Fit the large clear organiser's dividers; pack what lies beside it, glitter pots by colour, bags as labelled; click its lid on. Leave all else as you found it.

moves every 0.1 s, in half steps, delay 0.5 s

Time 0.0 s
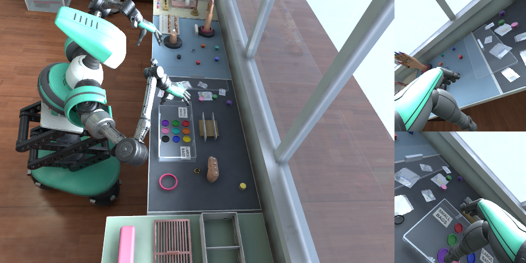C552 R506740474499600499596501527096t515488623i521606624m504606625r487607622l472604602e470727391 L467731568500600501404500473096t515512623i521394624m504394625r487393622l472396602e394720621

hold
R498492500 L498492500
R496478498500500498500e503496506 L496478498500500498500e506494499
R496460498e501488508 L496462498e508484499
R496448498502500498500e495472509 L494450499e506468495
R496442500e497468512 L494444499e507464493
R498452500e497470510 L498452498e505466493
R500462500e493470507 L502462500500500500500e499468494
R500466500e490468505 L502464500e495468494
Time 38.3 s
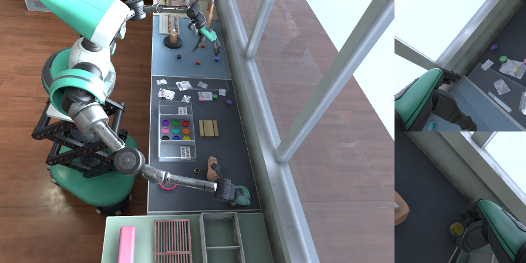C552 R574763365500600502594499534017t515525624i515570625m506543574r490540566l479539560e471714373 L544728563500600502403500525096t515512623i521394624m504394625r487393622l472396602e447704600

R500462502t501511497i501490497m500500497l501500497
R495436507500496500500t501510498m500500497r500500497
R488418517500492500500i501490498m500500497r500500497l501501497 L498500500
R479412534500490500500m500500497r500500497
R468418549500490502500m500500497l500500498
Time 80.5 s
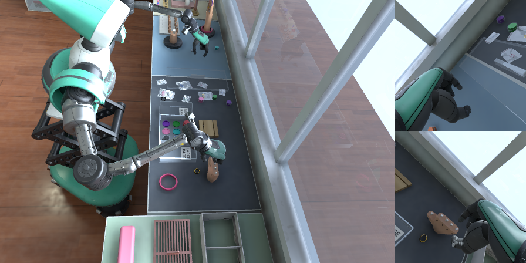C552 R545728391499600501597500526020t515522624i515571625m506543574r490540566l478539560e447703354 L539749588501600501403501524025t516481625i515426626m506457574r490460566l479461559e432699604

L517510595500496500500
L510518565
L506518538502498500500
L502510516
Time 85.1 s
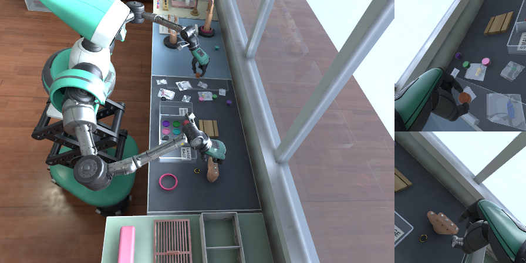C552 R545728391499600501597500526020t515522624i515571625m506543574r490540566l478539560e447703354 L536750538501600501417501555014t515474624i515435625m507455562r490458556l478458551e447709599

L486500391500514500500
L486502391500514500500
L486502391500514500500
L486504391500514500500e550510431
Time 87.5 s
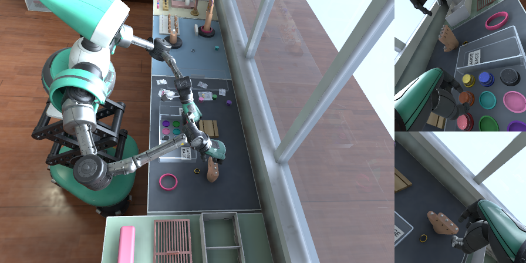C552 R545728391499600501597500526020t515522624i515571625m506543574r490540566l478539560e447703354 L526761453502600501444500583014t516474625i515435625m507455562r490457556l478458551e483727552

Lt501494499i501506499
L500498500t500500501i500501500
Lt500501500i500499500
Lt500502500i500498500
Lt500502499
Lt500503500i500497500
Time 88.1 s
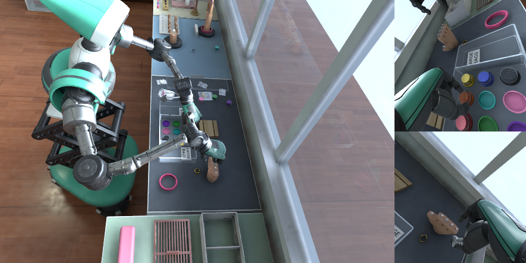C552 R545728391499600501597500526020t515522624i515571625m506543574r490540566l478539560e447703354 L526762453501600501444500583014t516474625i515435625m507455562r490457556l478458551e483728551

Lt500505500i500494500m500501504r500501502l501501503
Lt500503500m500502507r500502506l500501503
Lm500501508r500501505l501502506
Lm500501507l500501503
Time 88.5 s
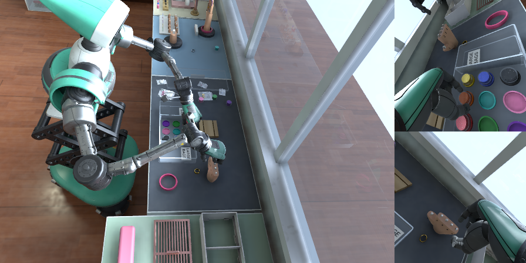C552 R545728391499600501597500526020t515522624i515571625m506543574r490540566l478539560e447703354 L526762453501600501444500583018t516477625i515433626m507455562r490457556l478458551e483727551

L500494500t500501500i500498500m500500505r500502503
L498478502r500502503l500500502e506486503
L501462512500496500500r500501503
L510454541500488500500
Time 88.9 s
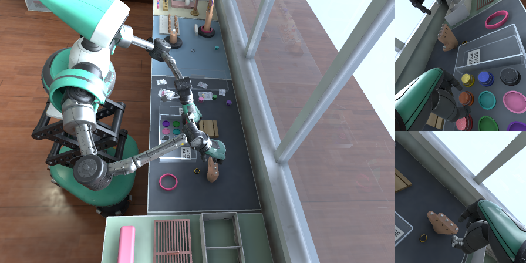C552 R545728391499600501597500526020t515522624i515571625m506543574r490540566l478539560e447703354 L526762453501600501444500583024t516481625i515427626m507457567r490459560l478459553e483727551

L517454571500480500500r500499502l501500502
L523464594500476500500
L526474604500474500500
L526482608500474500500e467482571
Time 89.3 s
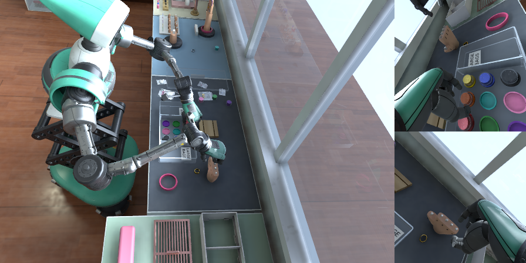C552 R545728391499600501597500526020t515522624i515571625m506543574r490540566l478539560e447703354 L526759454502600501444500583025t515481625i515425626m507457573r490461564l478460557e484726552

L526486608500474500500m500500501
L526490608500474500500
L526492608502474502500
L528492610502474502500
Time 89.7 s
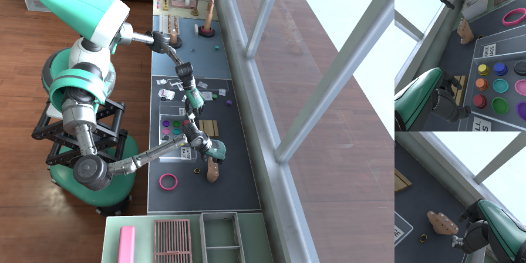C552 R545728391499600501597500526020t515522624i515571625m506543574r490540566l478539560e447703354 L529751469502600501432501573026t515481625i515425626m507457574r490460566l479461559e481723561

L528494610500474500500
L526496608500474500500e456478546
L526496608502474500500e460476542
L526494608502474500500e461478536
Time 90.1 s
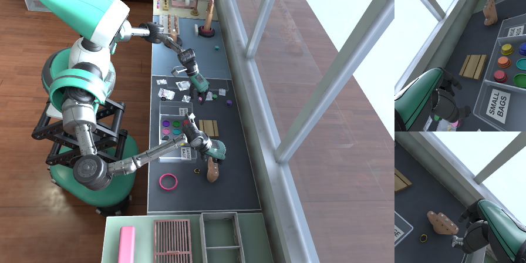C552 R545728391499600501597500526020t515522624i515571625m506543574r490540566l478539560e447703354 L536748495502600501418501557026t515481625i515425626m507457574r490460566l479461559e471719579

L526498608500474500500e463482532
L526498608500474500500
L526500608500472500500
L526498608500472500500
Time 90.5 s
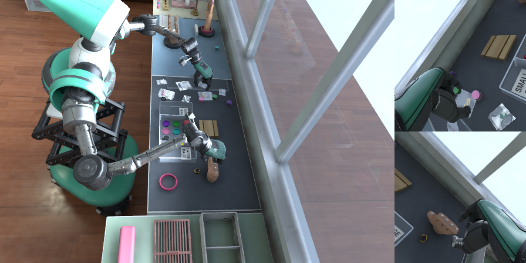C552 R545728391499600501597500526020t515522624i515571625m506543574r490540566l478539560e447703354 L541747516501600501409501542026t515481625i515425626m507457574r490460566l479461559e464716587

L526502608500474500500
L526502608502474500500
L526502608502474500500
L526502608500474498500
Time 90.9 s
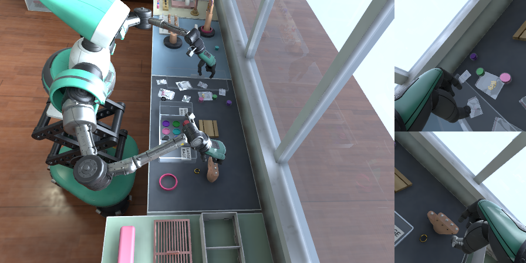C552 R545728391499600501597500526020t515522624i515571625m506543574r490540566l478539560e447703354 L548746542501600501402501521026t515481625i515425626m507457574r490460566l479461559e454711595

L526502610500474498500
L526502608502474500500e502490500
L526504606502474500500
L528504606500474500500
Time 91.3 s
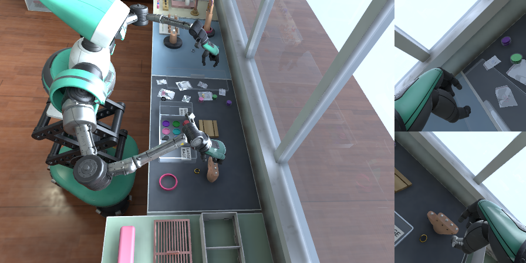C552 R545728391499600501597500526020t515522624i515571625m506543574r490540566l478539560e447703354 L553746562501600501400501504026t515481625i515425626m507457574r490460566l479461559e451710597

L526508608500474500500
R500500500 L526508608502474500500
L528508606502472498500
L530510604502474498500
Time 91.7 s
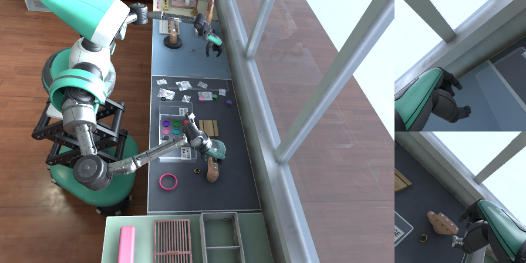C552 R545728391500600501597500526020t515522624i515571625m506543574r490540566l478539560e447703354 L558747586501600501401501484026t515481625i515425626m507457574r490460566l479461559e451708597

L525514598502476500500
L519520571502482500500
L512520541502488500500
L506510518
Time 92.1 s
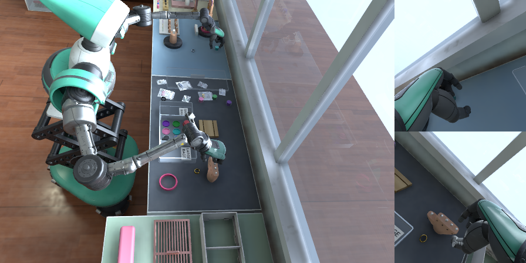C552 R545728391499600501597500526020t515522624i515571625m506543574r490540566l478539560e447703354 L564748609500600500406501466026t515481625i515425626m507457574r490460566l479461559e456709595

L502502504
hold
hold
L502518500
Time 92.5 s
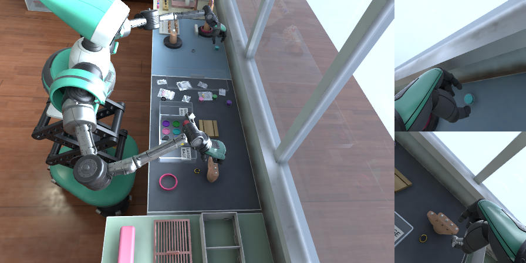C552 R545728391499600501597500526020t515522624i515571625m506543574r490540566l478539560e447703354 L569752627501600500413501451026t515481625i515425626m507457574r490460566l479461559e467708587

L502536502
L502544500
L500538500
L500522500
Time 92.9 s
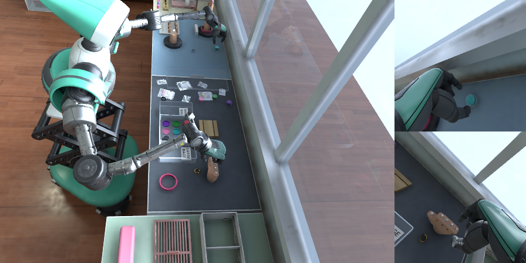C552 R545728391499600501597500526020t515522624i515571625m506543574r490540566l478539560e447703354 L569753628501600501413501450026t515481625i515425626m507457574r490460566l479461559e469708585

L500508500
hold
hold
Lt500494500i500506500
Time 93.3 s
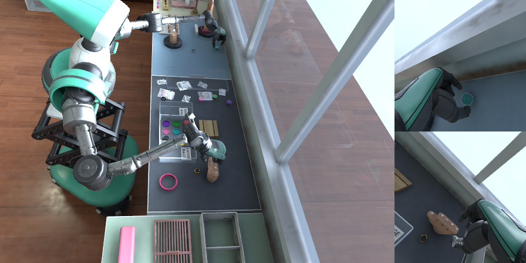C552 R545728391499600501597500526020t515522624i515571625m506543574r490540566l478539560e447703354 L570761629501600501413501450026t515481625i515425626m507457574r490460566l479461559e470710583

L500500500
Li500506500
Lt500495500i500506500
Lt500495500i500506500
Lt499495500i500506500
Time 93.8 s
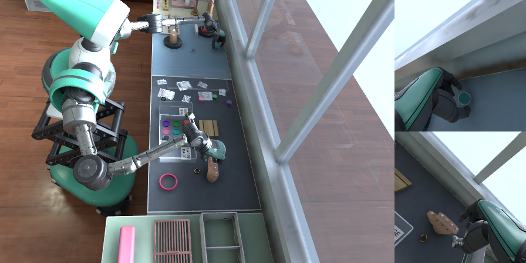C552 R545728391499600501597500526020t515522624i515571625m506543574r490540566l478539560e447703354 L570762629501600501413501450026t515481625i515425626m507457574r490460566l479461559e471711583

L498496500t499496499i500505499
L498484496t500492497i501509497m500500498r500500498l500500499
L497470486500502500500t501488496i502513496m500500497r500500497l500500497
L488464457500506498500i502512497
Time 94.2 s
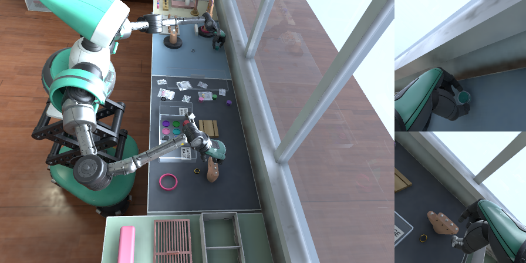C552 R545728391499600501597500526020t515522624i515571625m506543574r490540566l478539560e447703354 L570762629501600501413501450016t516475625i515431626m507457574r490460566l479461559e471711583

L475470426500512498500t501487497m500500497r500500497e435502552
L467476407500514500500i501512497m500500497r500500497l501499498
L466482399498516502500m500500497l501499498
L466486397498516502500m500500497r500500497l501499498
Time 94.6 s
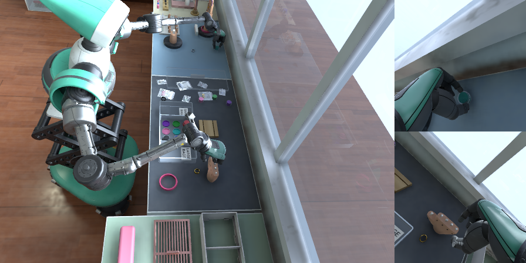C552 R545728391499600501597500526020t515522624i515571625m506543574r490540566l478539560e447703354 L570761628501600501413501450014t515474625i515434626m507457574r490460566l479461559e470711583

L466488397498514500500
L466488399498514500500m500500497r500499497l500500498
L466490399498516500500
L468490397500516500500m500500497r500499497l500500498
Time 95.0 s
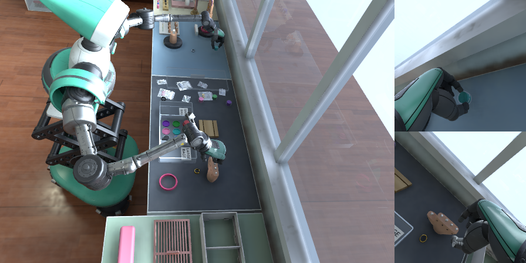C552 R545728391499600501597500526020t515522624i515571625m506543574r490540566l478539560e447703354 L566755615502600502410503457013t515473624i515434626m507457570r490460562l479460556e458711593

L468492397500516502500e494494505
L468492397498514502500e500494502
L468492399498514502500m500499498r500499499l500499499
L468494397498516500500
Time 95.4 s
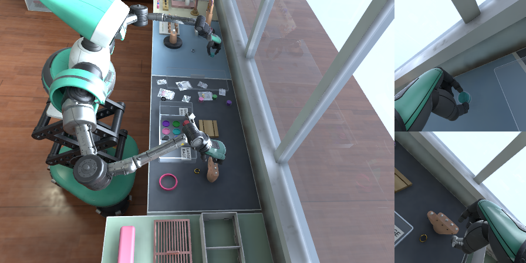C552 R545728391499600501597500526020t515522624i515571625m506543574r490540566l478539560e447703354 L558752593502600502406502466013t515474624i515434626m507456567r490460559l479459553e450710597

L466494397500516500500
L466494397500514500500
L468496399500514502500
L468498399498516502500
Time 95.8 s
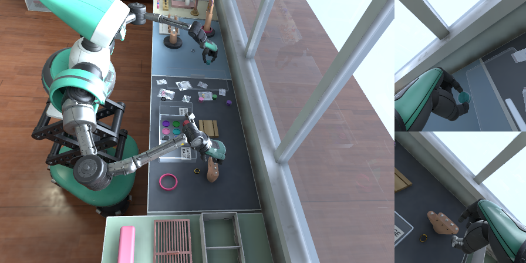C552 R545728391499600501597500526020t515522624i515571625m506543574r490540566l478539560e447703354 L551751571502600502403502477013t515474624i515434626m507456564r490459557l479459552e448709598

L468496399498516500500
L466496397500514500500e538514472
L466496397500514500500
L466498399500516500500
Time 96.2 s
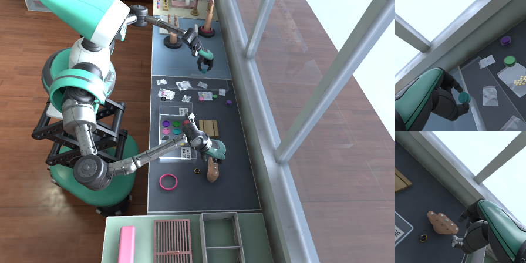C552 R545728391499600501597500526020t515522624i515571625m506543574r490540566l478539560e447703354 L543750546502600502401502489014t515474624i515434626m507455563r490458556l478458551e452712596

L466500399498516502500
L468498399498514502500
L468500397500514500500
L466502397500514500500e548516439
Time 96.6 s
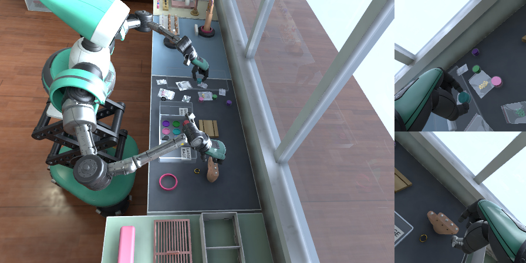C552 R545728391499600501597500526020t515522624i515571625m506543574r490540566l478539560e447703354 L537749527502600501400502499014t515474624i515434626m507455563r490458556l478458551e458715592

L466502399500514500500e546512437
L466502399500516500500
L466504399500516500500
L466506399498514500500
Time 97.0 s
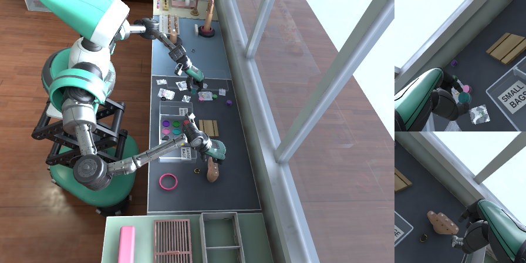C552 R545728391499600501597500526020t515522624i515571625m506543574r490540566l478539560e447703354 L529749502501600501401501511014t515474624i515434626m507455563r490458556l478458551e470721579

L466508399498514500500
L467514401500514500500e527506421
L469520408500514500500
L478528438500510500500
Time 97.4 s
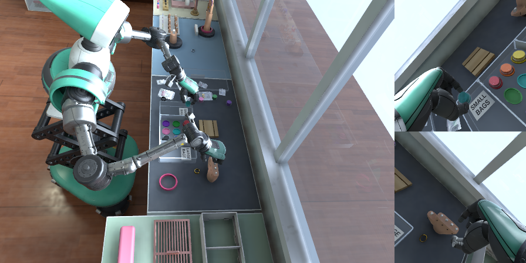C552 R545728391499600501597500526020t515522624i515571625m506543574r490540566l478539560e447703354 L523750483502600501402501521014t515474624i515434626m507455563r490458556l478458551e477724568

L487530469498506500500
L495520490
hold
L500500500
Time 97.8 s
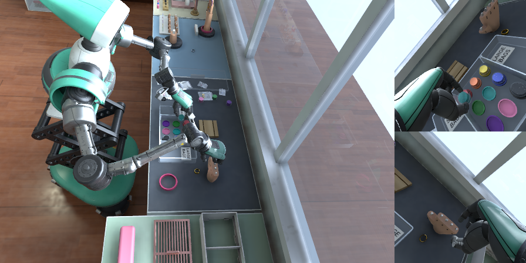C552 R545728391499600501597500526020t515522624i515571625m506543574r490540566l478539560e447703354 L516752461502600501405501531014t515474624i515434626m507455563r490458556l478458551e484726551

hold
hold
L498506500
L498514500
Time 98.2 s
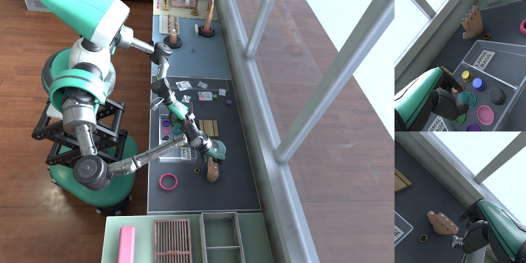C552 R545728391499600501597500526020t515522624i515571625m506543574r490540566l478539560e447703354 L513758452501600501407501536014t515474624i515434626m507455563r490458556l478458551e484729545

L498518500
L500516500
L500512500
L500508500
L500504500
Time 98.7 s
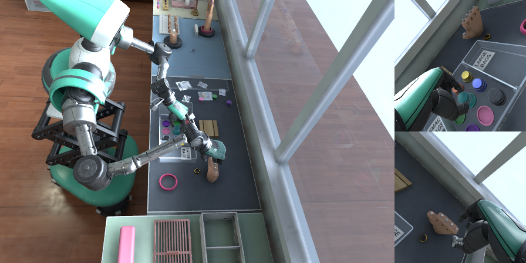C552 R545728391499600501597500526020t515522624i515571625m506543574r490540566l478539560e447703354 L513759452501600500407501536014t515474624i515434626m507455563r490458556l478458551e484729545

hold
hold
L500498500502500500500t501494499i501506498
Lt500499500i500501500
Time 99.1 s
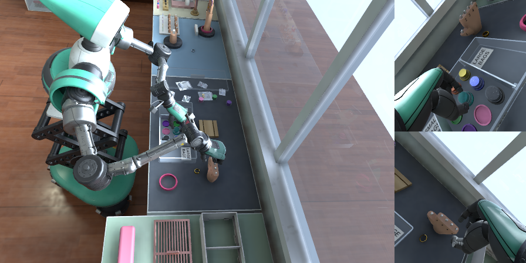C552 R545728391499600501597500526020t515522624i515571625m506543574r490540566l478539560e447703354 L513762452501600500407501536014t515474624i515434626m507455563r490458556l478458551e483730545

Lt500501500i500499500
Lt500502500i500498500
Lt500502500i500498500
Lt500503500i500497500
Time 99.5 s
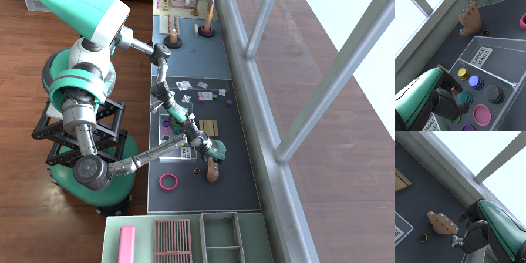C552 R545728391499600501597500526020t515522624i515571625m506543574r490540566l478539560e447703354 L513762452501600501407501536014t515474624i515434626m507455563r490458556l478458551e483731545

Lt500505500i500494500m500501504r500501504l500501503
Lt500504500m500502507
Lm499502507r500501507l501502506
L500496500m499500506
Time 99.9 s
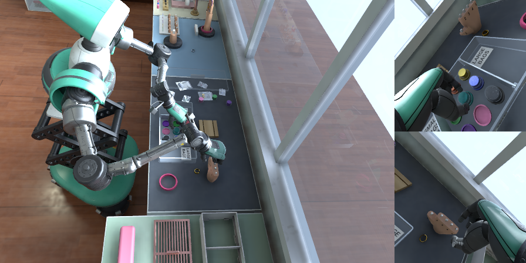C552 R545728391499600501597500526020t515522624i515571625m506543574r490540566l478539560e447703354 L513762452501600501407501536017t515476624i515432626m507455563r490458556l478458551e483730545

L498478500m499499505r500501504l500500503
L498458500m500499504r500500502l500500502
L500450500i500501500r500500502l500500502e512478497
L500454502e512478497
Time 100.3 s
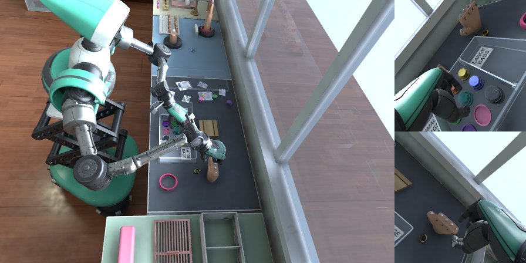C552 R545728391499600501597500526020t515522624i515571625m506543574r490540566l478539560e447703354 L513762452501600501407501536023t515480624i515426626m507457568r490459560l478459554e483730545

L500470502e508486497
Lr500500501
hold
hold
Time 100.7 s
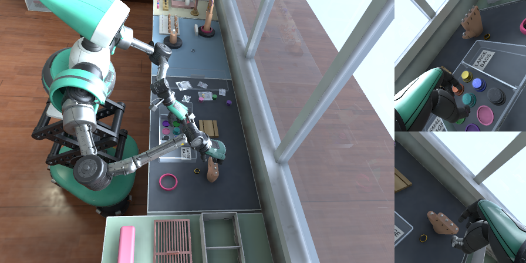C552 R545728391499600501597500526020t515522624i515571625m506543574r490540566l478539560e447703354 L513757452501600501407501536024t515480624i515425626m506457573r490460564l478460558e484729544

Lt500501500i500499500m500500501
Lt500507501i501491501m499499509
Lt500519501i503480501m498486535
Lt500527499i507474499m498463547
Lt500525498i504479498m499442540
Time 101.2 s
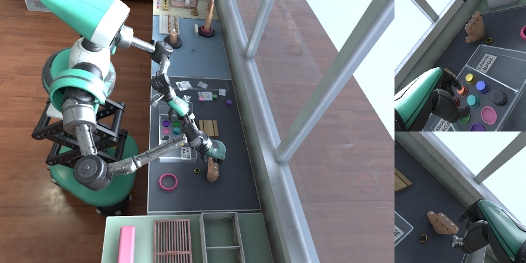C552 R545728391499600501597500526020t515522624i515571625m506543574r490540566l478539560e447703354 L513752453501600501407501536024t515480624i515426626m506457574r490460566l479460559e486726544

Li506487498m502450519
Lm502470503
Lm502488499
hold
hold
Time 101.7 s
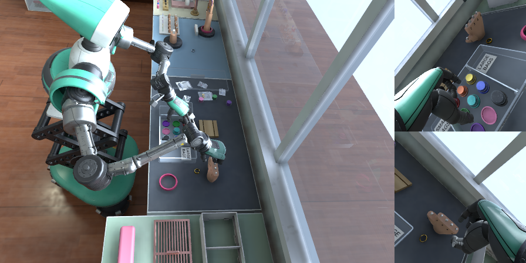C552 R545728391499600501597500526020t515522624i515571625m506543574r490540566l478539560e447703354 L513752453501600501407501536066t515501625i519403626m504436616r490460566l479460559e486726544

L504498520500506500500t500490501i500505500m500507500
L510498545500514500500t500485501i500511500m500512500
L517496577500524500500t500485501m500512500
L521494596500530500500t500488500m500512500
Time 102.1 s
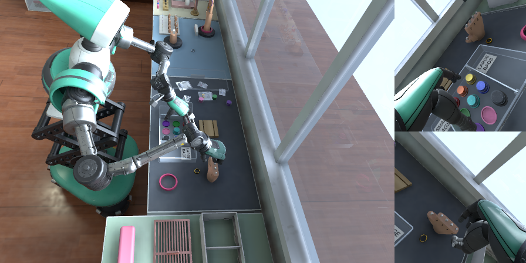C552 R545728391499600501597500526020t515522624i515571625m506543574r490540566l478539560e447703354 L513752453501600501407501536096t515512623i523396625m506395625r490460566l479460559e486726544

L522494606500534500500t500487500i500506499m500512500e451478617
L524494608500534500500t500486500i500511500m500512500e444472612
L524492608500534500500t500487500i500513500m500512500e439470600
L524494606500534500500t500490500i500512500m500512500e438470586
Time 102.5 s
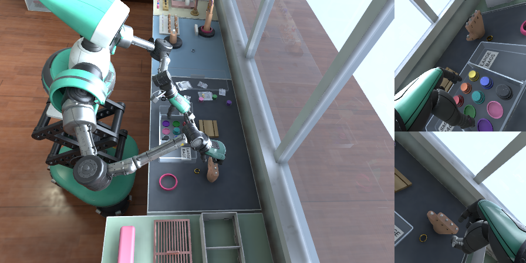C552 R545728391499600501597500526020t515522624i515571625m506543574r490540566l478539560e447703354 L514751459501600501409501542082t515501624i523405627m506402625r490460566l479460559e485726549

L524494606500534500500t500491500i500512500m500512500
L524494608500534500500i500511500m500510500
L524494608500536500500t500498500i500502500m500501500r500500499
L524494606500536500500t500501500i500501500m500501500r499500500
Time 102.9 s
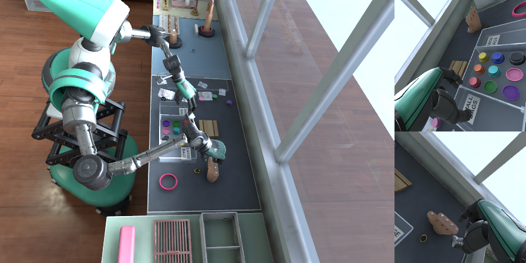C552 R545728391500600501597500526020t515522624i515571625m506543574r490540566l478539560e447703354 L519750481502600501423500563055t515486624i523415625m506417625r490460566l479460559e475722572

L524496606502536502500t500501500i500501500m500501500
L524496606502534502500t500495499i500504499m500504499r500500499
L522496606500534500500t500498500i500502500m500502500r501500500
L522498606500536500500t500498500
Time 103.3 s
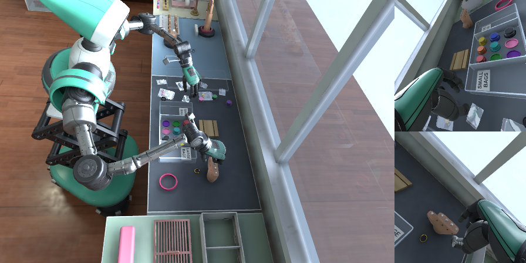C552 R545728391499600501597500526020t515522624i515571625m506543574r490540566l478539560e447703354 L524749504502600501441501581031t515476624i523430625m506430625r490460566l479460559e462716589

L524502606502536500500t501495499i500502500m500502500r500500499l500500499
L523506598502534500500t500499500i501500500m500501500r499500500l500501501e515496493
L517514573502524500500t500501500i500501500e515496493
L510520543502516500500m500499500r500500501
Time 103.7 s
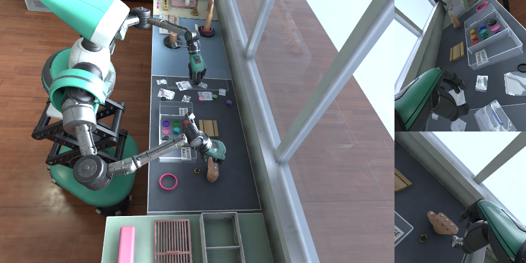C552 R545728391499600501597500526020t515522624i515571625m506543574r490540566l478539560e447703354 L530748530501600501466500594027t515474624i523431625m506432625r490460565l479460559e453712595

L504516518
L500506504
hold
hold
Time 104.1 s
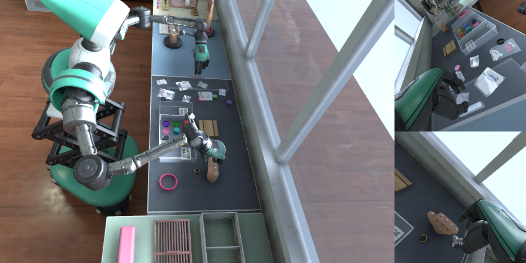C552 R545728391499600501597500526020t515522624i515571625m506543574r490540566l478539560e447703354 L534748549501600500487500599024t515472624i524432625m506433625r490460565l478461559e455711595

L508498495500500500500
L515496491
L511498491
hold
